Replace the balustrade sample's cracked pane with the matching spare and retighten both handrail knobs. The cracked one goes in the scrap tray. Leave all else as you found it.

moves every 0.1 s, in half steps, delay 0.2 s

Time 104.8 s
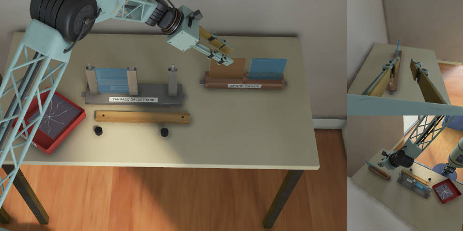C559 R552842525577564496496499400042e439712452

R623528533
R616526530
R593522522
R567516516
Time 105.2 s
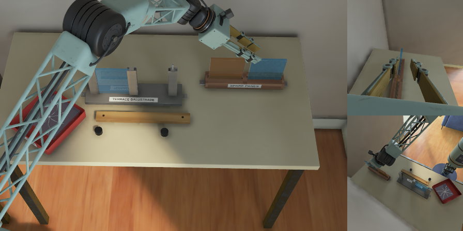C559 R579848531577564496496498400042e454731455

R535506509
hold
hold
hold
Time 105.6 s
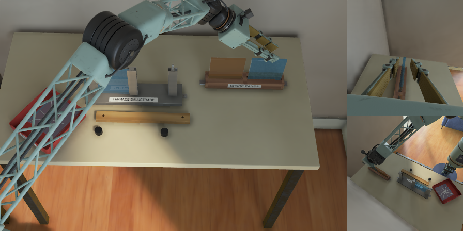C559 R594851535577564497497499400042e462743456

hold
R501500503
R501510503
R499530502
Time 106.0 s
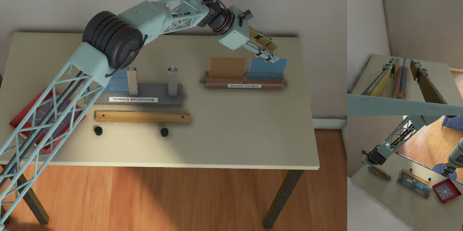C559 R594851535578562498498500400042e462742456

R500544500
R500550500
R500548500
R500542500
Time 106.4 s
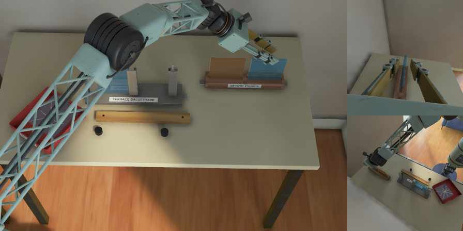C559 R594856535578562498498500400042e462746457

R498532499
hold
hold
R500498500
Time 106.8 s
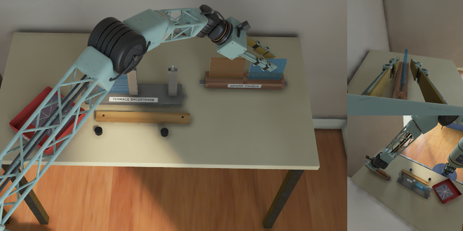C559 R594866535578562498498500400042e464751458

R500502500499500502465
hold
R500498500500500500500
hold
